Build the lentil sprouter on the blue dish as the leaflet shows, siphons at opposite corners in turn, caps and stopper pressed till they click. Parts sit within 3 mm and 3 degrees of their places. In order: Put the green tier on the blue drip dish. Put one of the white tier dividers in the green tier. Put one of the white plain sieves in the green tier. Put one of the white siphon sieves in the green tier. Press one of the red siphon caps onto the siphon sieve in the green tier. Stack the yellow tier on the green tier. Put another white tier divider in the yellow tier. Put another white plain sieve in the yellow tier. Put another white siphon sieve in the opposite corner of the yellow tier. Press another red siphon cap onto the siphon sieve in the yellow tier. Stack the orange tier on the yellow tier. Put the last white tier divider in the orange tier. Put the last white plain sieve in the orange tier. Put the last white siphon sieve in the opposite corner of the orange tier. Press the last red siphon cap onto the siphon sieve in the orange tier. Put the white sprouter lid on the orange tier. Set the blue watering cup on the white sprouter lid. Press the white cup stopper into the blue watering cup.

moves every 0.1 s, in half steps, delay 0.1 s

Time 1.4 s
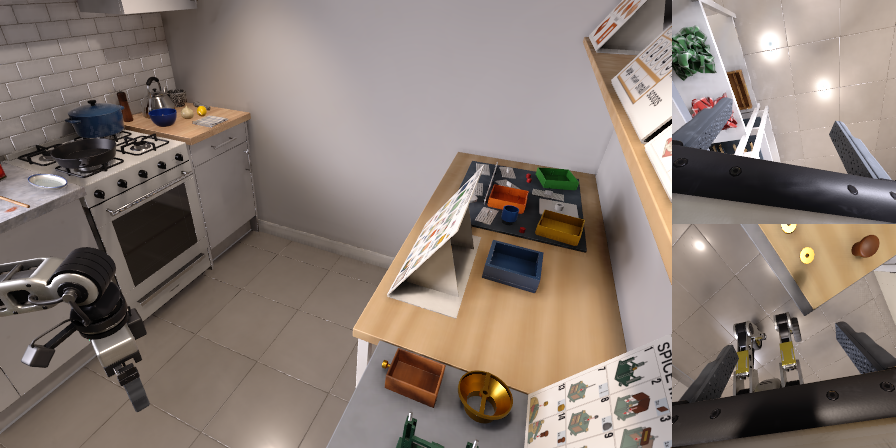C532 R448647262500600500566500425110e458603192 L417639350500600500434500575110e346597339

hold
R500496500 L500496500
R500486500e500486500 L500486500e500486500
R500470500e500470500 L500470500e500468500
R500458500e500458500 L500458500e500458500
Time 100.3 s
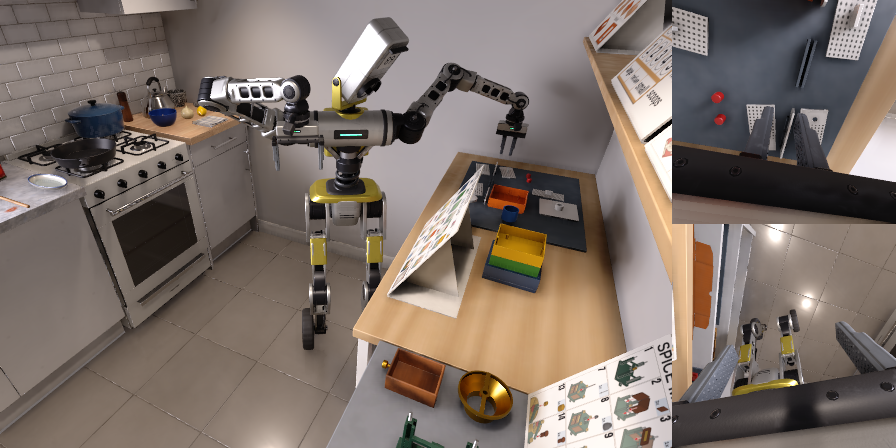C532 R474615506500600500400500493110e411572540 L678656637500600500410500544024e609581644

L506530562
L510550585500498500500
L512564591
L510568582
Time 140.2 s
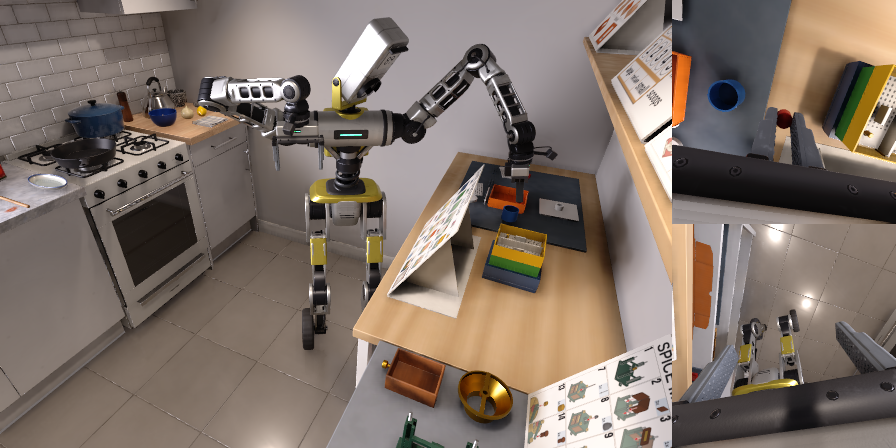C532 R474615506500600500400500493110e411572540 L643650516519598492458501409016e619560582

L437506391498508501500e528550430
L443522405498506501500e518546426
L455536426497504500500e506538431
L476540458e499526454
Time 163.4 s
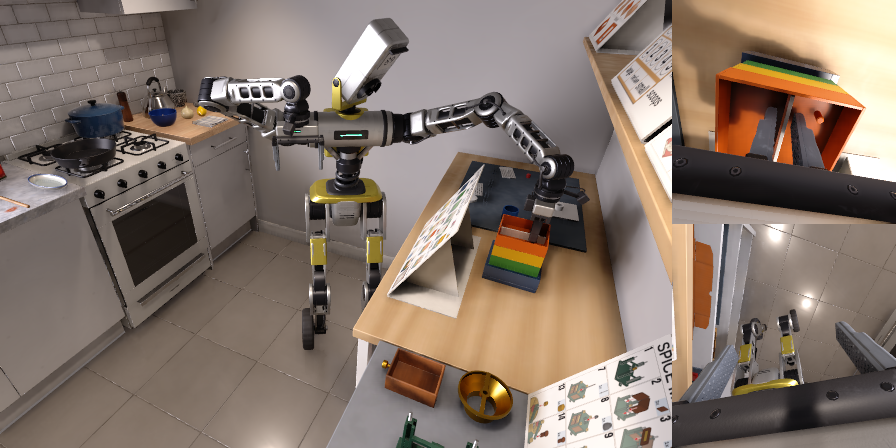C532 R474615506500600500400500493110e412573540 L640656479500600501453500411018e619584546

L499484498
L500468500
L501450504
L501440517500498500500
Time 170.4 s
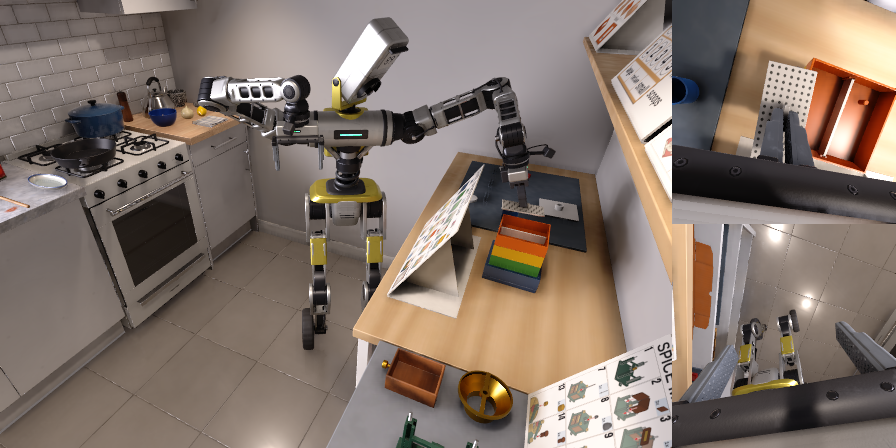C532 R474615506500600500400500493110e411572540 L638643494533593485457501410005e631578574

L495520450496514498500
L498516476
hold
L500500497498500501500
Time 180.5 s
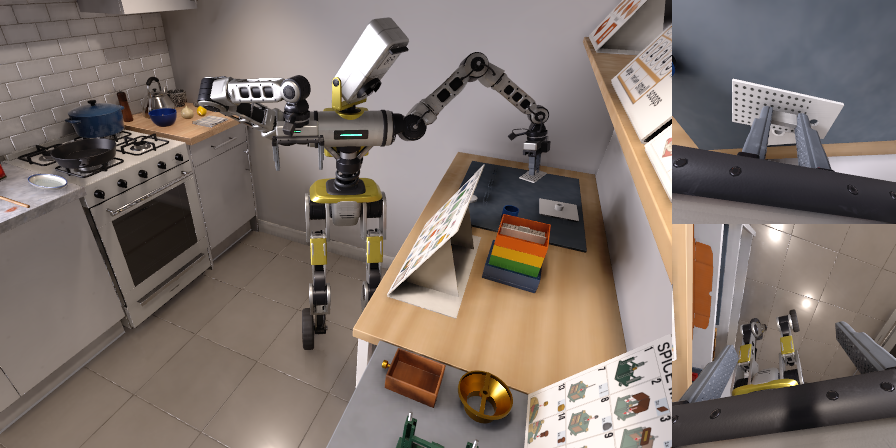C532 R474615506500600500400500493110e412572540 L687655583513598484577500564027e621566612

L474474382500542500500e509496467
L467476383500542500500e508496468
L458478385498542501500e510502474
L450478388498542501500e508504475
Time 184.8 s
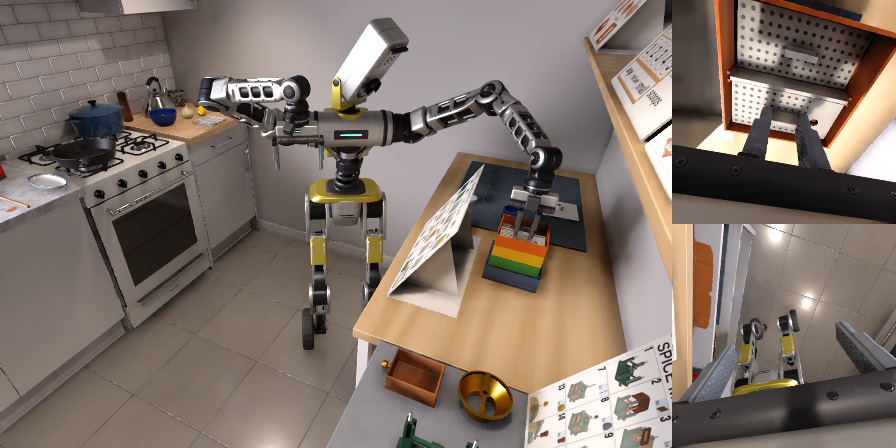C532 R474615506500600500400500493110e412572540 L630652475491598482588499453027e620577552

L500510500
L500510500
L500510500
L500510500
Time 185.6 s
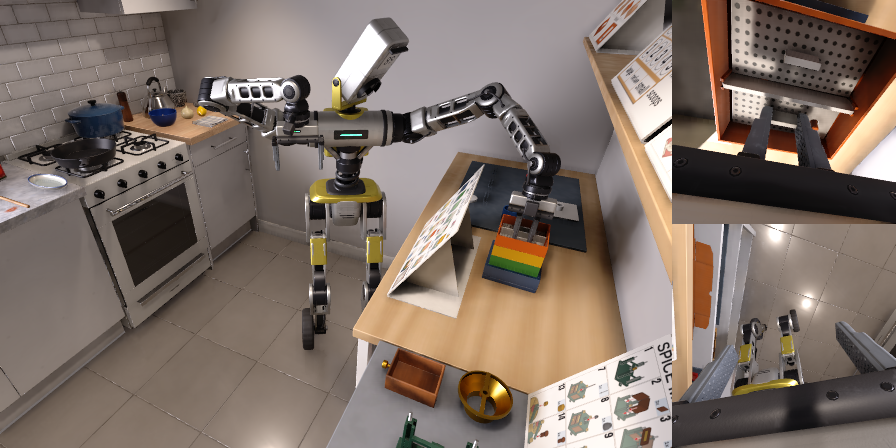C532 R474615506500600500400500493110e412572540 L630656475491598481588499453027e620579552

L500504500500500500510
L500504500500500500507
hold
hold
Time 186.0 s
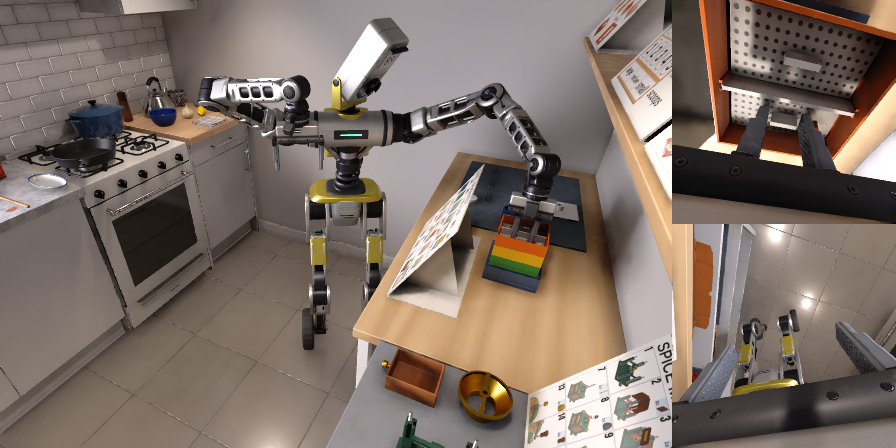C532 R474615506500600500400500493110e412572540 L630656475491598481588500453034e621579552

L500490500
L500476500
L501460502501500502500
L502444506
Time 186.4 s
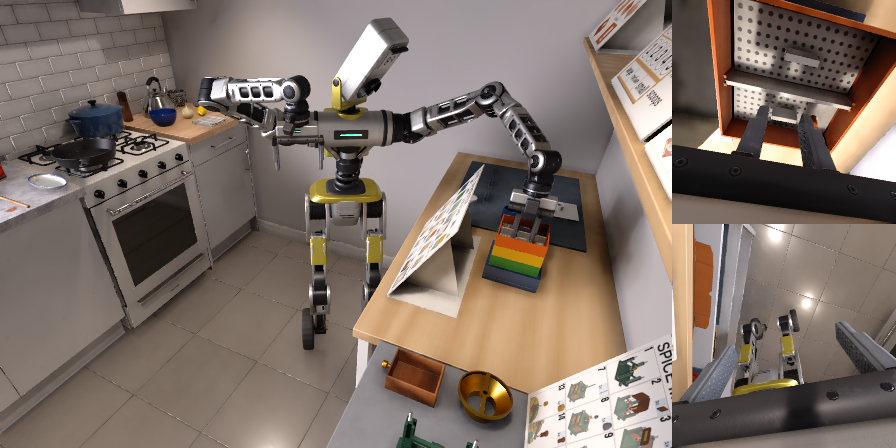C532 R474615506500600500400500493110e412572540 L630651475491598482588500453034e620577552

L513444528502500499500
L532456564
L547474593504502499500
L553488609506506498500
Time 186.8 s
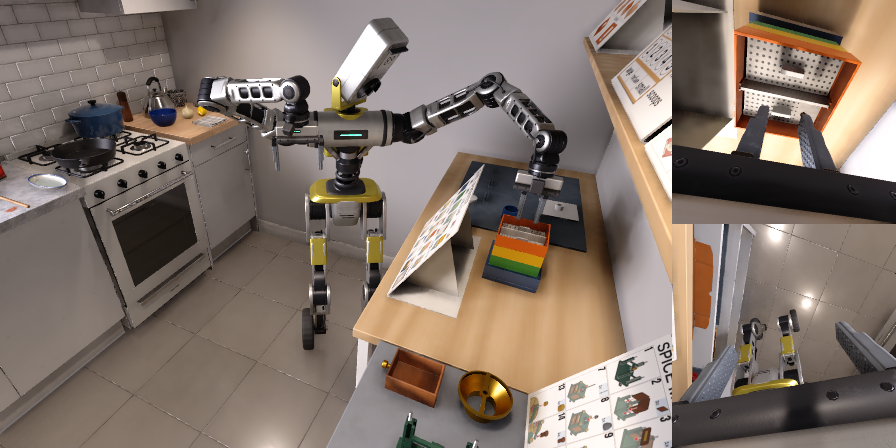C532 R474615506500600500400500493110e412572540 L638641490491598484588500452034e624572565

L555498612509506495500e534502593
L554504614511506494500
L555508615511506494500
L556510614511508494500
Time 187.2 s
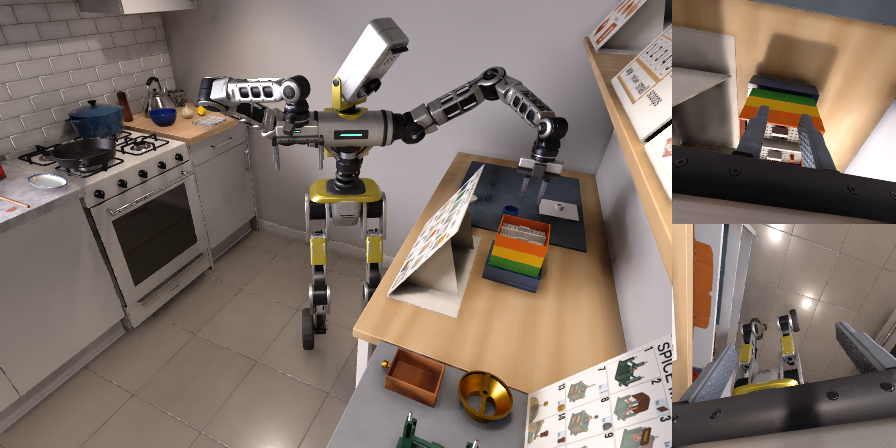C532 R474615506500600500400500493110e411572540 L648642512494599489586499449034e630573585

L556512614513508494503
L558514615515508493500
L558516615514508491500
L556516617514508491500
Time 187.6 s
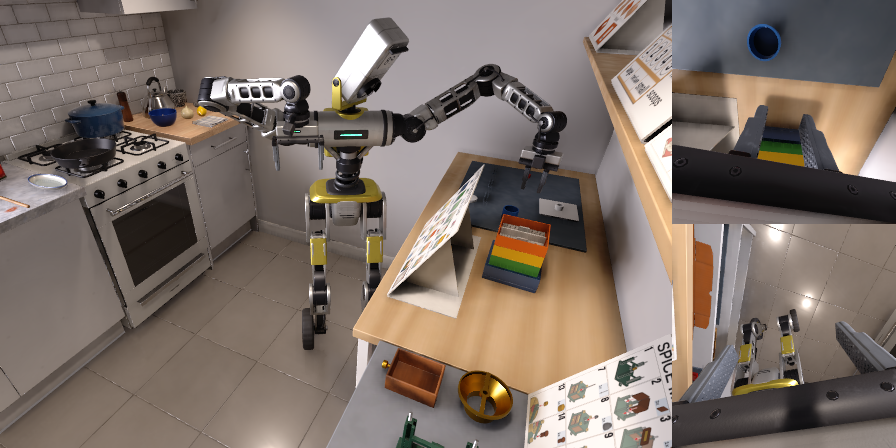C532 R474615506500600500400500493110e411572540 L660645537499600498583500444037e629573600

L558516615514510491500
L559518614512510490500
L559520614512508490500
L558520615512508490500
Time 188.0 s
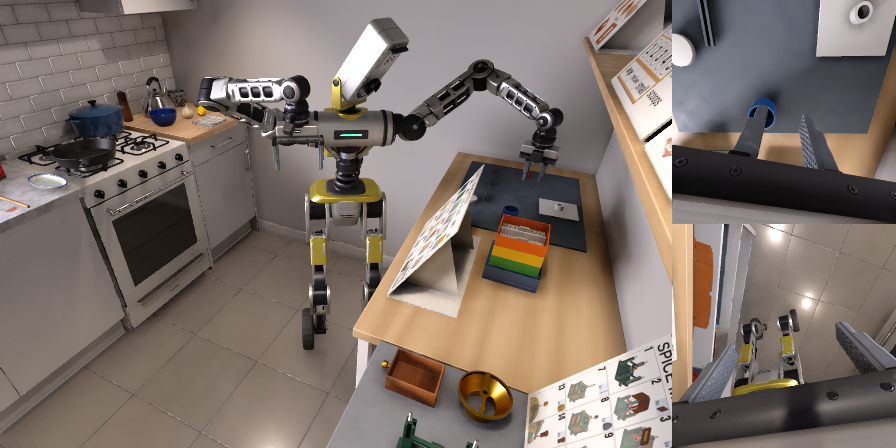C532 R474615506500600500400500493110e411572540 L674650565506600507578500437037e626571611

L558520615512510490500
L558520613512508490500
L557522611512508490500
L556524610511508491500
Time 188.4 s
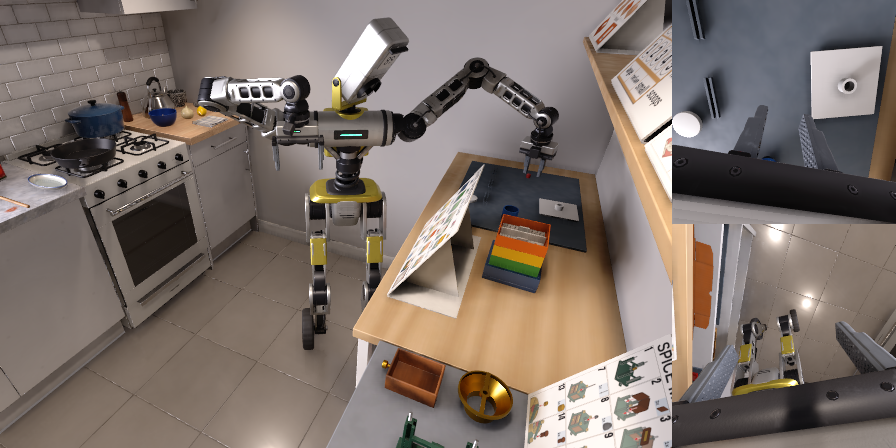C532 R474615506500600500400500493110e411572540 L686655589513598515574500432037e624572617

L556526610510508490500e500520528
L556528610510508490500e503526529
L554530608508508491500
L554532608508506491500
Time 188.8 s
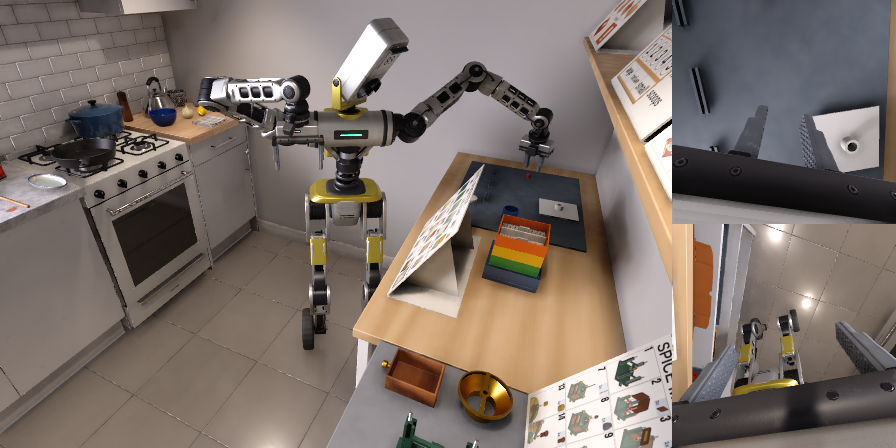C532 R474615506500600500400500493110e411572540 L698661613521596520569500428037e624577623

L556534607508506491500
L555538605506506492500
L551542598505504493500
L546546589505504493500
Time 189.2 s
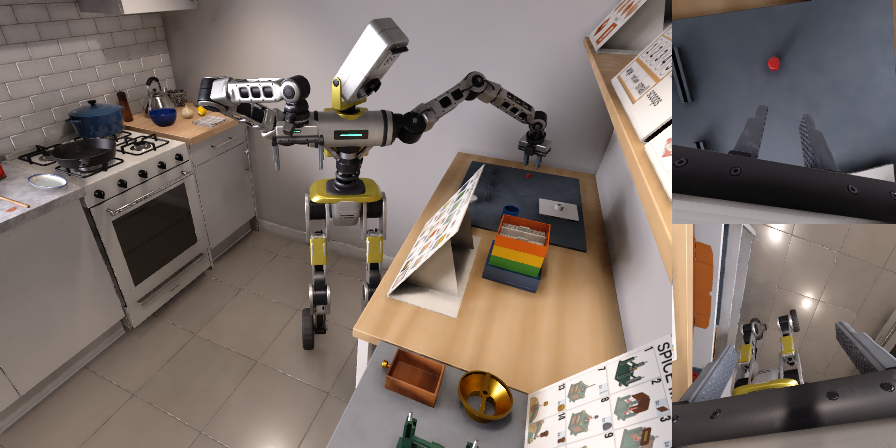C532 R474615506500600500400500493110e411572540 L708668634526594523567500426037e628588627

L536542566
L523532541503502497500
L511520520
L505508506
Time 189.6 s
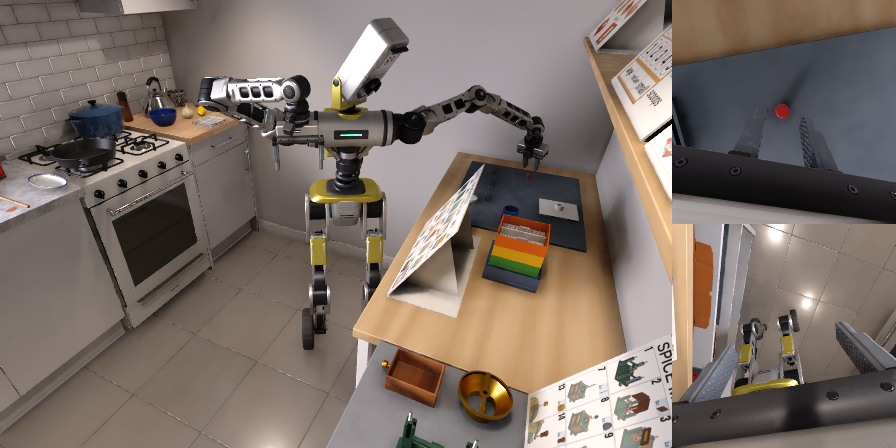C532 R474615506500600500400500493110e411572540 L713676644528593525565500424037e631598627

hold
hold
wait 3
L500504500
hold
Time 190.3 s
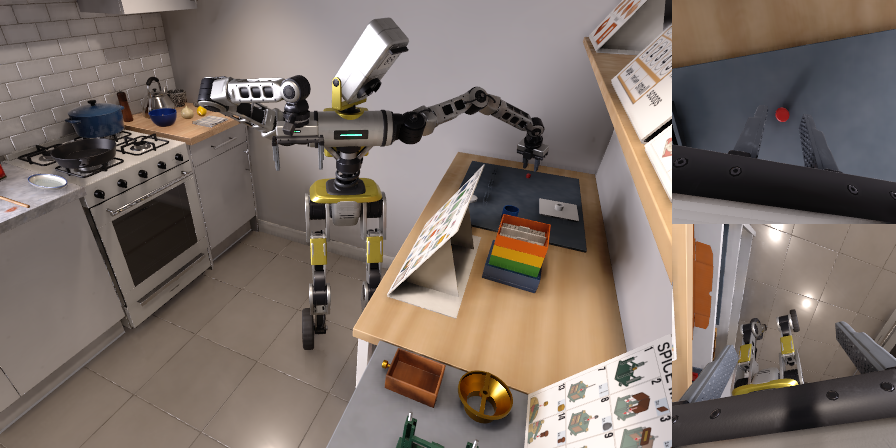C532 R474615506500600500400500493110e412572540 L713676644528593525566500425037e631598627

hold
hold
L500506500
L500514500
L502526499
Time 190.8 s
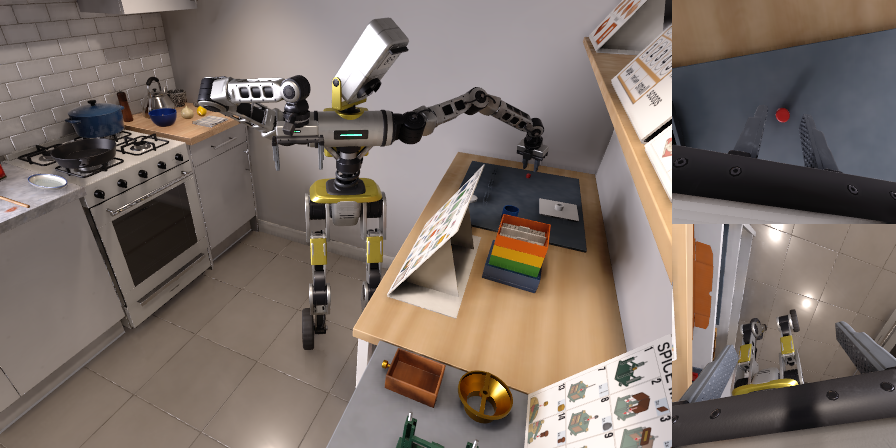C532 R474615506500600500400500493110e412572540 L713677644528593525566500425037e631599626

L502534499
L500530500
L500520500
hold
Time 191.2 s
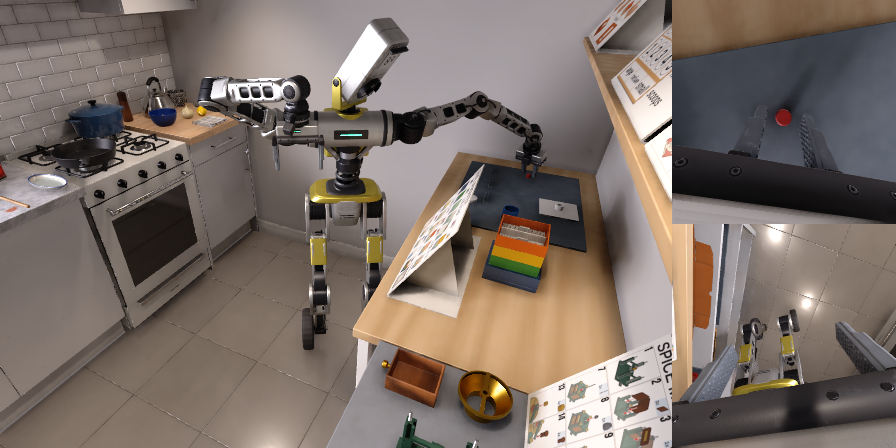C532 R474615506500600500400500493110e412572540 L714684644528593525566500425037e633603626

L500502500
hold
L500500500500500500463
L500500500
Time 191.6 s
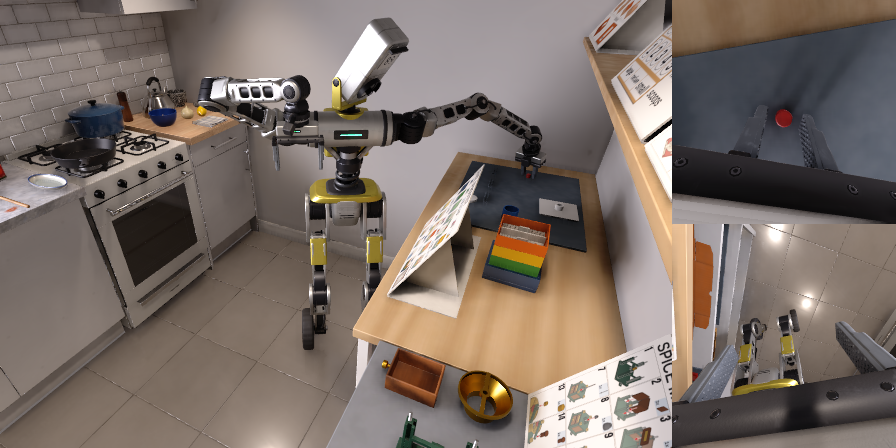C532 R474615506500600500400500493110e412572540 L714684644528593525566500425022e633603625

hold
hold
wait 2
L497484497e492490509
L494468487
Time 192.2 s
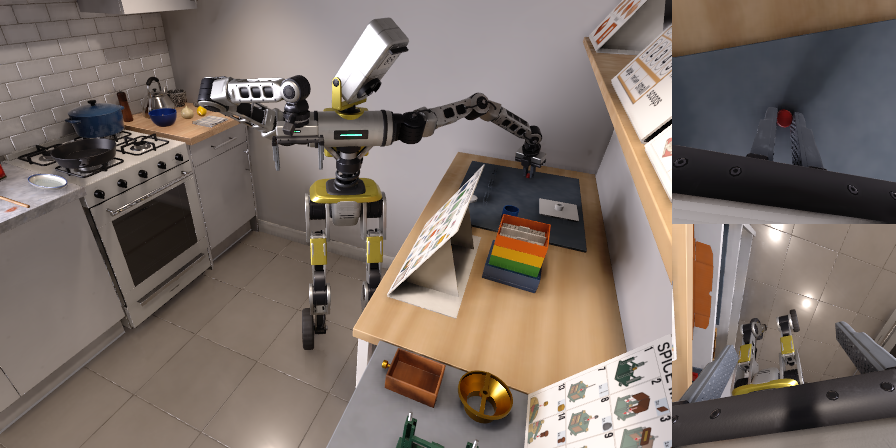C532 R474615506500600500400500493110e412572540 L714684644528593525566500424016e632603626

L483454460500506500500
L469448430500512500500
L459446405500520500500
L454450393500526500500e470428498
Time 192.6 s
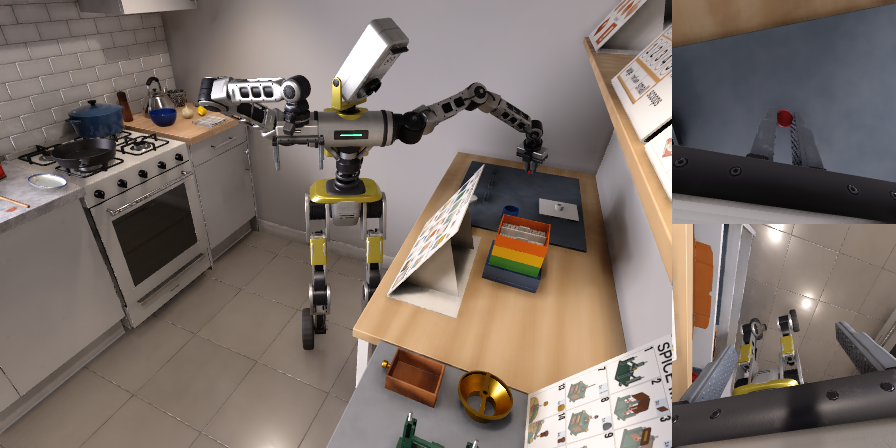C532 R474615506500600500400500493110e412572540 L709674633530593523561500421016e628588626

L454458386498532501500
L452462384498536501500
L452464384498538501500
L451466383498540501500
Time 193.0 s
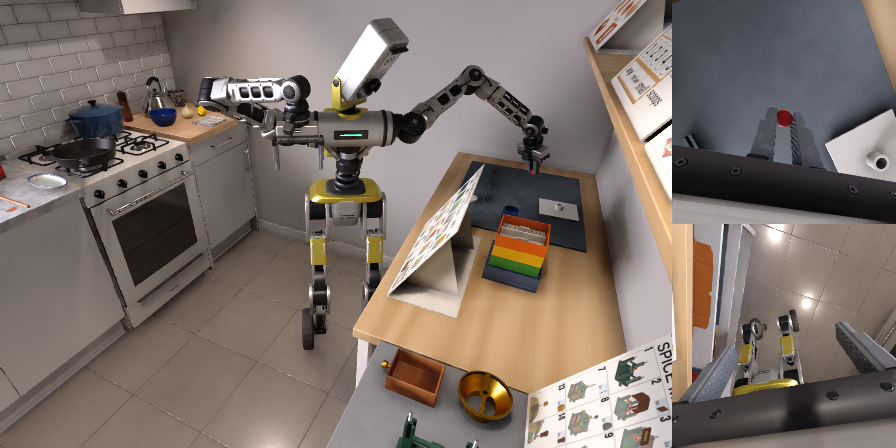C532 R474615506499600500400499493110e412572540 L698664608535593515539501408016e622576625

L450468381498542501500e487478497
L451470383500546500500
L451472383500548500500
L450472381498548501500
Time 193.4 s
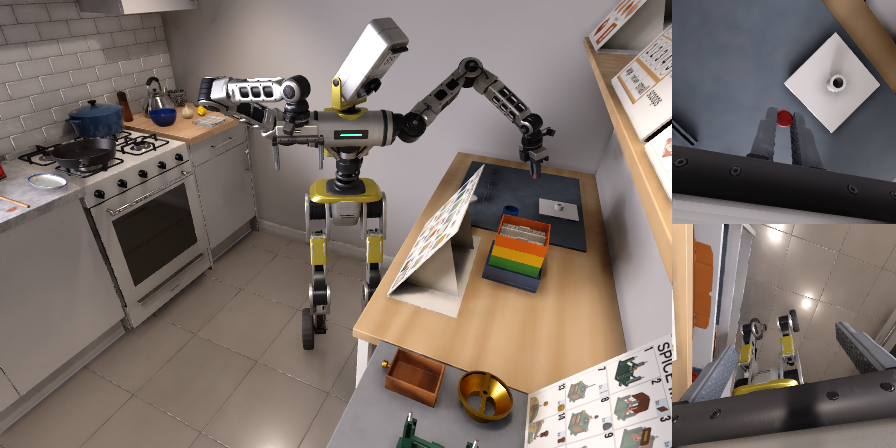C532 R474615506500600500400500493110e412572540 L686656579538593502503501400016e620571623

L448472380498548501500
L450476381498548501500
L448478380498548501500
L447478381498548501500e530524473
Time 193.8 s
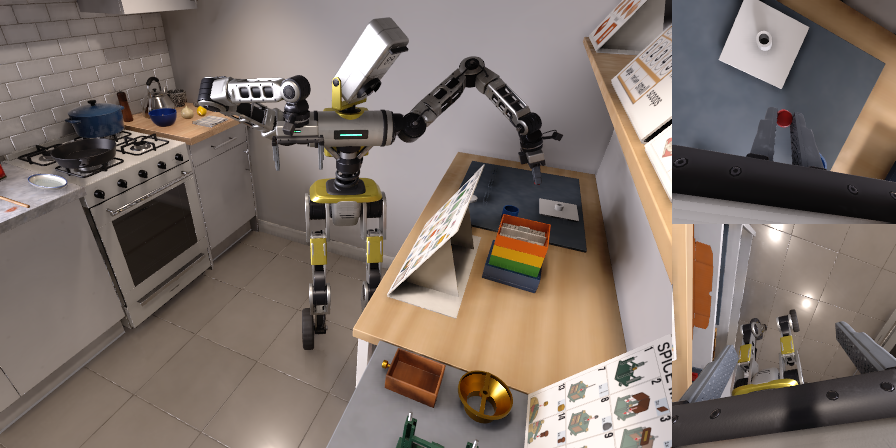C532 R474615506500600500400500493110e412572540 L675650553535593488467500406016e623572618

L447478381500548500500
L448478382500548500500
L447482381500546500500
L447484384498544501500
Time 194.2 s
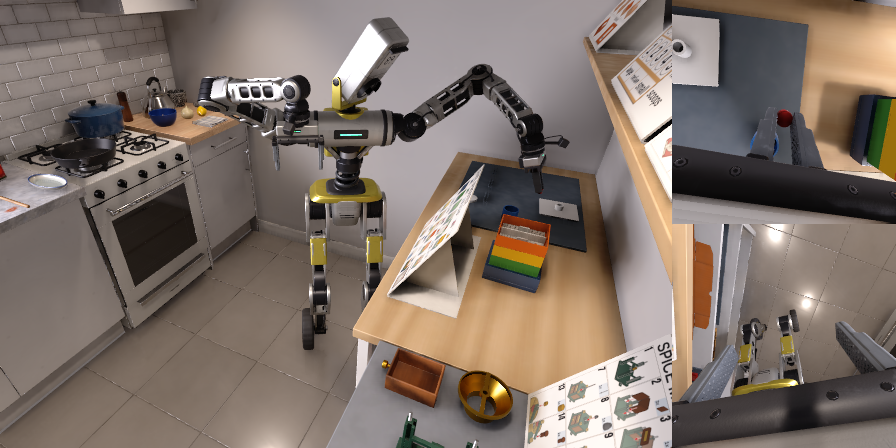C532 R474615506500600500400500493110e411572540 L665646530530593478439501421016e631579608

L451486393498540501500
L456486402497534500500
L460488409497530500500e515528433
L464490418499526498500e500498433
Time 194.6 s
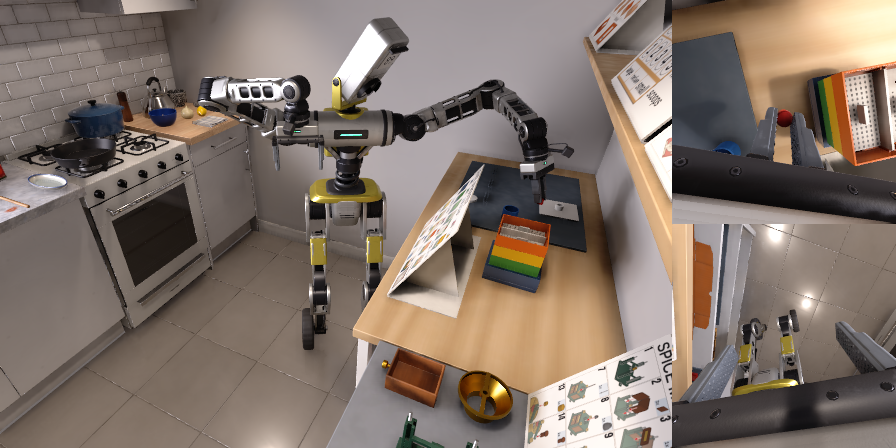C532 R474615506500600500400500493110e411572540 L654643505521593470418501443016e637588593

L464492421498524501500e482462430
L459492412498524501500e470448419
L453494394497526500500e463460401
L448506388497524500500
